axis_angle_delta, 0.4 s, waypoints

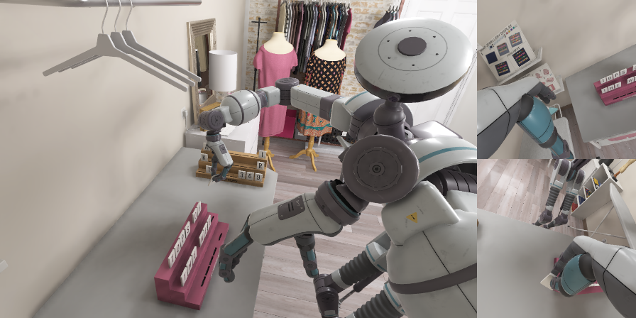R 616 -328 211, 33 -10 -94, -73 61 -31, 1, tips 22 47 153, 29 68 155, 6 68 155. L 459 380 496, -1 0 -100, -100 1 1, 119, tips 21 14 152, 30 -130 154, 6 -130 154. Base. Camera 529 699 894, -1 -87 -50, -100 -2 5

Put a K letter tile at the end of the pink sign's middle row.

right position: -2.0 12.4 -3.8; rotation: 0.04 -0.17 0.98 23.6; gripper: 0.0; thumb: 0.2 1.3 -0.4; index: 0.0 -0.9 -0.3; middle: 0.0 -0.5 -0.2
left position: 0.0 0.0 0.0; rotation: -0.95 -0.27 -0.16 0.1; thumb: 0.0 0.0 0.0
base: 0.0 0.0 0.0
